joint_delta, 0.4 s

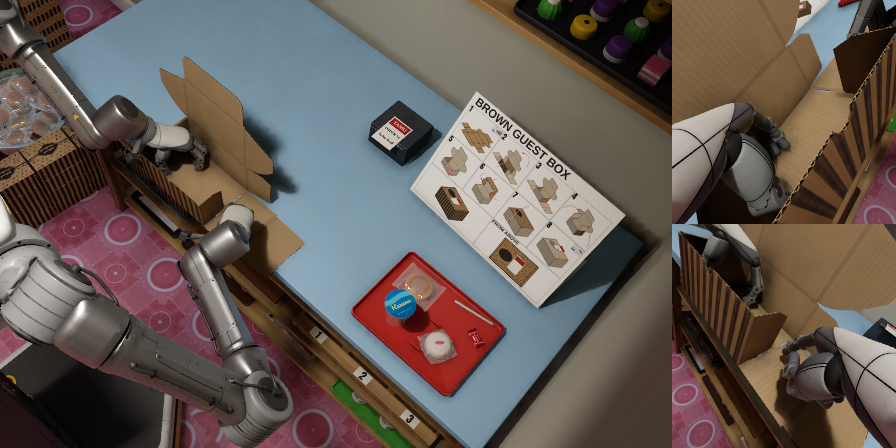R joints 22 54 -60 126 19 -52 54, 490 -146 827, -3 16 -99, 88 46 5, 0, tips 27 86 101, 31 119 132, 6 43 71, -11 41 64. L joints 61 49 -102 116 10 -49 91, 542 76 818, -1 -5 -100, -89 46 -1, 55, tips 13 -15 134, 25 -86 135, 6 -86 135, -11 -86 131. Torso joints 771. Base. Camera 14 -765 2213, 42 29 -86, 67 -73 8

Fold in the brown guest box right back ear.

R697558464424879466342500t500500501m500500499r500500500 L490498501493487504503501t500499499i500501500m500500501r500500500 B500500500
